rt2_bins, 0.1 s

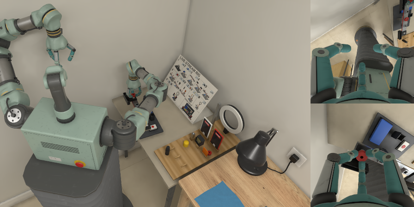R 613 -123 170, 3 1 -100, -87 -48 -4, 23, tips 0 -20 146, 17 8 145, -17 9 145. L 364 171 571, -1 0 -100, 69 -72 -1, 59, tips 0 38 139, 32 -19 139, -32 -19 139. Base. Camera -520 -392 1340, 68 7 -73, 17 -98 6

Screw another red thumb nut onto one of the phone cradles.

0 128 128 128 128 128 128 241 128 128 128 128 128 128 128 128 128 128 128 128 128 128 128 149 128 128 128 128 128 128 128 128 128 128 128 128
